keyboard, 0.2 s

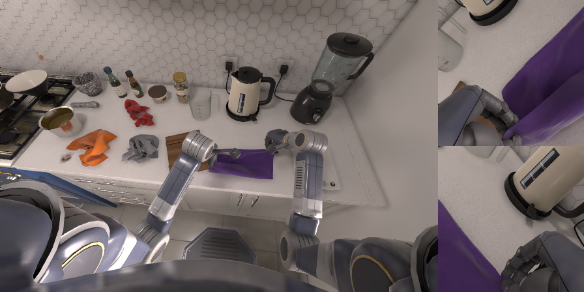R 220 608 373, 1 100 -1, -28 1 96, 0, tips 16 46 122, 21 59 125, 4 58 124, -13 55 121, -28 57 109. L -31 601 297, -4 97 -23, -14 -24 -96, 0, tips 15 -44 123, 24 -54 124, 6 -54 124, -10 -43 56, -22 -42 51. Base. Head 6 57. Camera 1095, 0 84 54, 100 0 0

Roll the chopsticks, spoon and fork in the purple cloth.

L> d1 w8 k2 e1
